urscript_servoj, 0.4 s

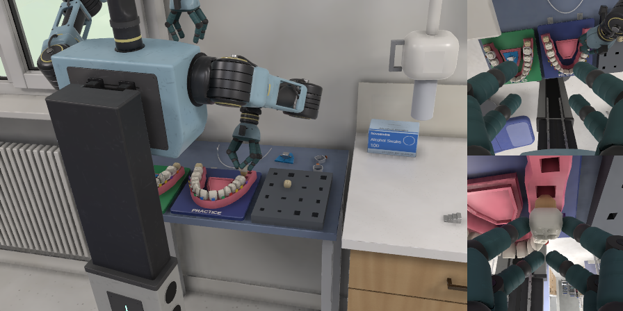R joints 59 26 -87 77 -88 95 -38, 364 -110 94, -56 1 -83, -2 -100 -1, 24, tips 19 -19 131, 19 21 131, -19 8 128, -19 -9 128. L joints 116 25 -86 91 -66 104 -20, 432 62 480, 0 0 -100, 0 -100 0, 50, tips 19 33 131, 19 -33 131, -19 -33 131, -19 33 131. Torso joints 853. Base. Camera -851 -679 913, 78 38 -50, 40 -91 -8
servoj([1.0351, 0.4563, -1.5124, 1.3509, -1.5322, 1.6522, -0.6631]) # right
rq_move(199) # right
set_thumb([0.019, -0.019, 0.131]) # right
set_index([0.019, 0.021, 0.131]) # right
set_middle([-0.019, 0.008, 0.128]) # right
set_ring([-0.019, -0.009, 0.128]) # right
servoj([2.0193, 0.4388, -1.4942, 1.5907, -1.1495, 1.8184, -0.3492]) # left
rq_move(142) # left
set_thumb([0.019, 0.033, 0.131]) # left
set_index([0.019, -0.033, 0.131]) # left
set_middle([-0.019, -0.033, 0.131]) # left
set_ring([-0.019, 0.033, 0.131]) # left
set_torso([0.853])
set_base([0.000, 0.000, 0.0000])

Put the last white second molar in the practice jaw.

servoj([1.0264, 0.4464, -1.5209, 1.3329, -1.5452, 1.6396, -0.6693]) # right
rq_move(233) # right
set_thumb([0.019, -0.014, 0.130]) # right
set_index([0.019, 0.011, 0.128]) # right
rq_move(140) # left
set_base([0.000, 0.000, 0.0001])
